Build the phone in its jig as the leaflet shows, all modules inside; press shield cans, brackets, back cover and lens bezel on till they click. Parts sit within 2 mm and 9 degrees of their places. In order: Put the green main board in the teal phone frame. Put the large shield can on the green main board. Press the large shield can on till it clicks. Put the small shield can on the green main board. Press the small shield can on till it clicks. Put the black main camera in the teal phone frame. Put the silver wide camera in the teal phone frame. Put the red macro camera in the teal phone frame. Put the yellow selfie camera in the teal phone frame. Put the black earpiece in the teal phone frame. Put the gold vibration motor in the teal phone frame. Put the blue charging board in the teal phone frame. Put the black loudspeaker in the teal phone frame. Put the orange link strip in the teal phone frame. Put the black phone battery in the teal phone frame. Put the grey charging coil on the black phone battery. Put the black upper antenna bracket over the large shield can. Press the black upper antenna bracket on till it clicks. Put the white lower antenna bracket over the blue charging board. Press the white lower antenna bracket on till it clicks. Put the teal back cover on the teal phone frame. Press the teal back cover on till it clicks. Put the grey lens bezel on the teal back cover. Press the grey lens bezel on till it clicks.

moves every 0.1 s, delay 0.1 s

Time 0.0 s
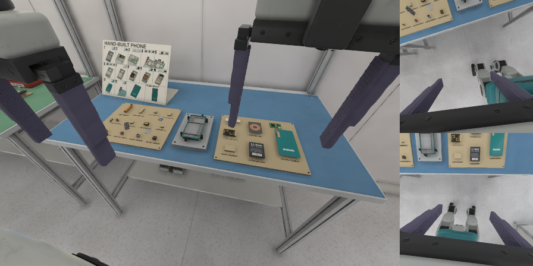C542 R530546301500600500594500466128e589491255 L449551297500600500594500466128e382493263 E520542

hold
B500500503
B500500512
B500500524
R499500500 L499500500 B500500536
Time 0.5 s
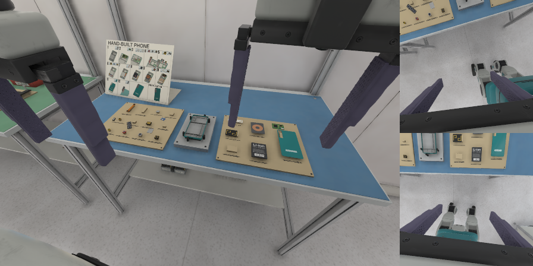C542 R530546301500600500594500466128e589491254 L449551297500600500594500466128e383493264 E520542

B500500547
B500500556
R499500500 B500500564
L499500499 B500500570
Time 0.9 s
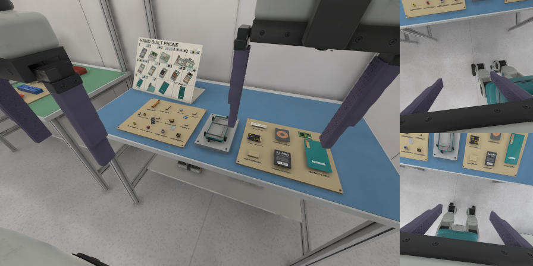C542 R530546301500600500594500466128e589491255 L449551297500600500594500466128e382493263 E520542

B500500574
B500500575
B500500575
B500500574
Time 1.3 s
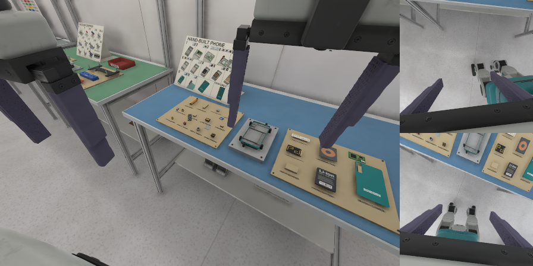C542 R530546301500600500594500466128e590491253 L449551296500600500594500466128e383493266 E520542

B500500570
B500500564
B500500556
B500500547
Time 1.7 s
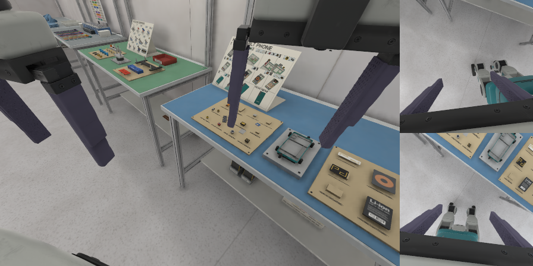C542 R530546301501600500594499466128e590491253 L449551296500600500594500466128e383493265 E520542

L501500500 B500500537
R501500500 B500500526
L501500501 B500500513
B503500503
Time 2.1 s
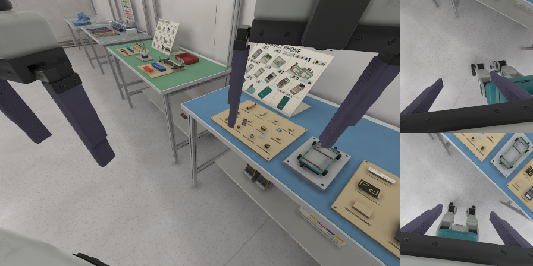C542 R530546301501600500594499466128e589491255 L449551297500600500594500466128e382493264 E520542

R501500500 B512500500
B525500500
B538500500
B548500500
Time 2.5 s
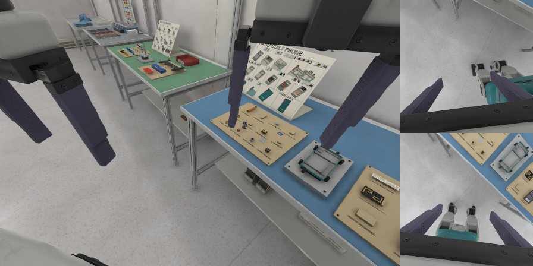C542 R530546301501600501594500466128e588491254 L449551297500600501594500466128e382493262 E520542

B555500500
B560500500
B562500500
B561500500
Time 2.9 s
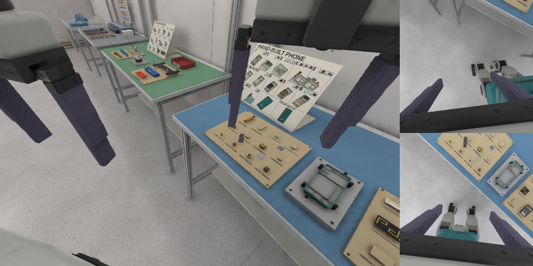C542 R530546301500600500594500466128e588491252 L449551297500600500594500466128e381493260 E520542

B556500499
B549500499
B539500500
B528500500
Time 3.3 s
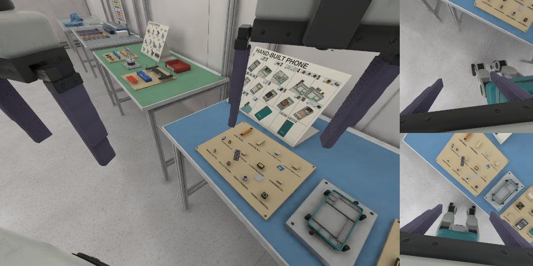C542 R530546301500600500594500466128e588491253 L449551297500600500594500466128e381493261 E520542

B516500500
B505500498
B499500489
B498500475
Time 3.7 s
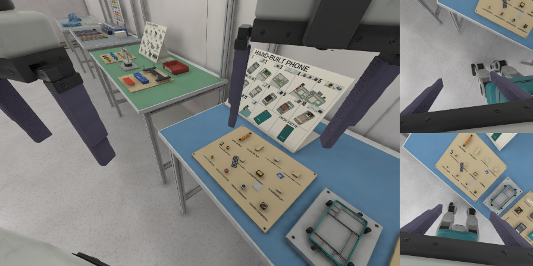C542 R530546301500600500594500466128e589491255 L449551297500600500594500466128e382493263 E520542

R501500500 L501500500 B500500462
L502500501 B501500451
B501500441
R501500499 L501500500 B500500434
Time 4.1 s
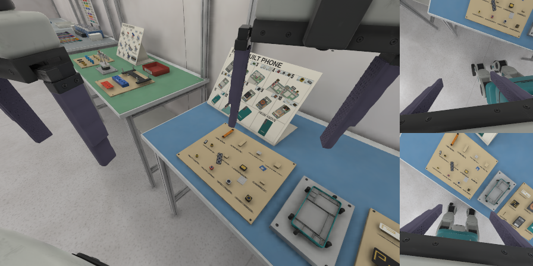C542 R531546301500600500594500466128e588491257 L449551297500600500594500466128e381493260 E520542

B500500429
B500500427
B500500427
B500500430
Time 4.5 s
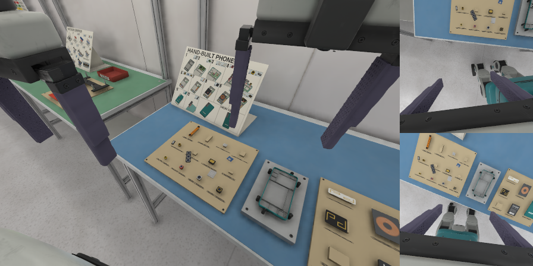C542 R531546300500600500594500466128e589491255 L449551297500600500594500466128e383492263 E520542

B500500436
B500500444
B500500455
L499500500 B500500466
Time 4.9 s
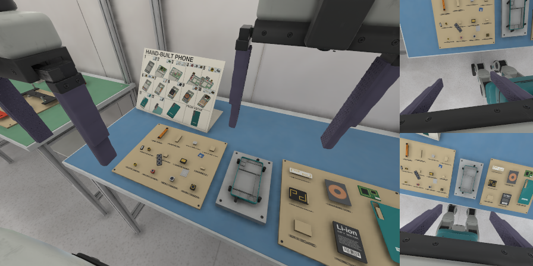C542 R531546300500600500594500466128e588491257 L449551297500600500594500466128e382492261 E520542

B500500479
R499500500
L499500499
R499500501
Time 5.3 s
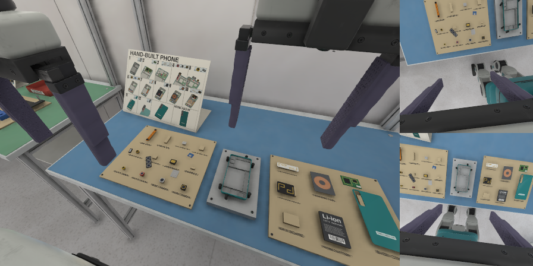C542 R531546300500600500594500466128e589491255 L449551297500600500594500466128e383492263 E520542

L500500500
R500500500
hold
hold
R505504500500505500500
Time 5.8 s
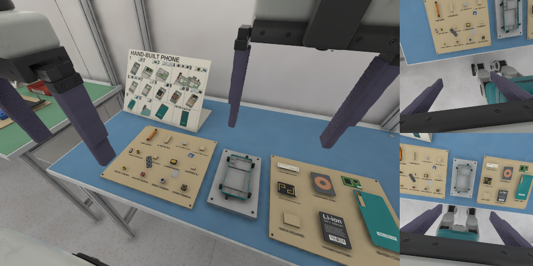C542 R530546301500600500594500466128e589491255 L449551297500600500594500466128e382493263 E520542

R510509501500510500500
R515514502500514500500
R518516502500517500500
R519517502500518500500
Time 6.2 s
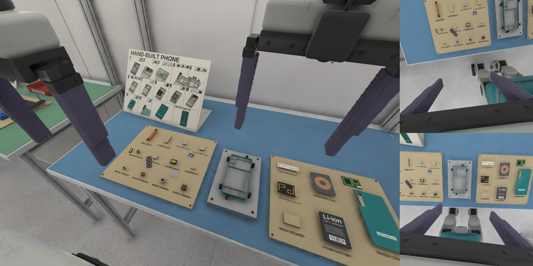C542 R534550301501600500589500454128e592492254 L449551297500600500594500466128e382493263 E520542

R519518501500518500500
R519518501500518500500e512503492
R519517502500518500500e511502492
R519516502500518500500e511503493
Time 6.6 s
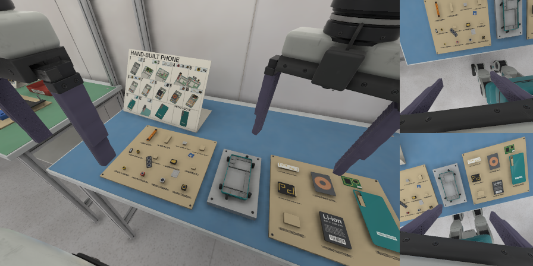C542 R543557302500600500572500431128e598494251 L449551297500600500594500466128e382493263 E520542

R518517501500519500500e511505493
R519518501500519500500e511505493
R519517502500518500500e510505493
R519517502500518500500
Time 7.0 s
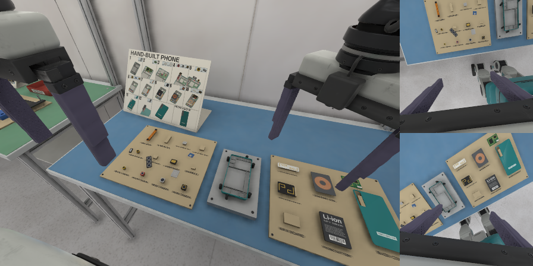C542 R551565302500600500550500413128e603496248 L449551297500600500594500466128e382493263 E520542

R519517501500518500500
R519517502500518500500
R519517502500518500500
R518517502500518500500
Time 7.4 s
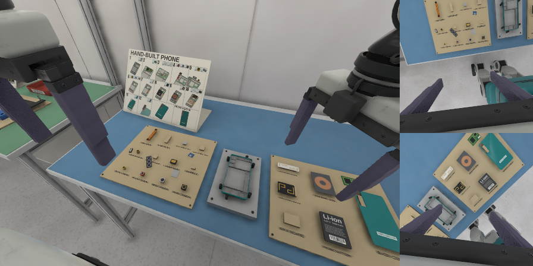C542 R560572303500600500524500403128e607499245 L449551297500600500594500466128e382493263 E520542

R519517502500518500500
R519518501500518500500e506503495
R519518501500519500500
R519517502500518500500
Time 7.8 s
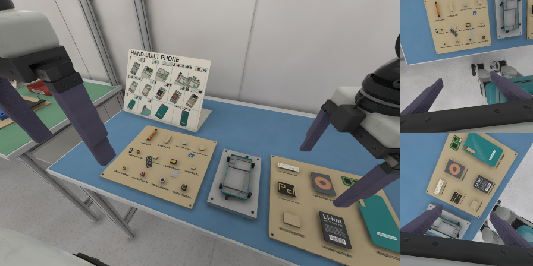C542 R568580304500600500496500400128e611502243 L449551297500600500594500466128e382493263 E520542

R518516502500517500500
R515513501500514499500
R510509501500509499500
R505505500500504500500
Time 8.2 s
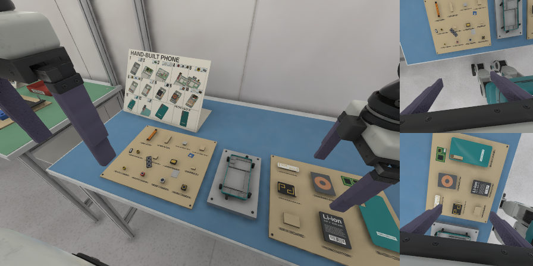C542 R575587304500600500471500404128e613504241 L449551297500600500594500466128e382493263 E520542

hold
R500500500
hold
hold
hold
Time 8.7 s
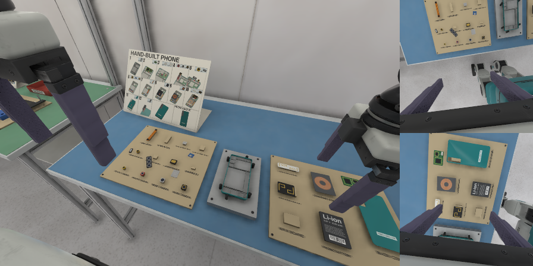C542 R577589304500600500467500406128e614505241 L449551297500600500594500466128e382493263 E520542

hold
L499500501500498499500
L498500504500496498500
L496499506500493497500
L495499508500490495500
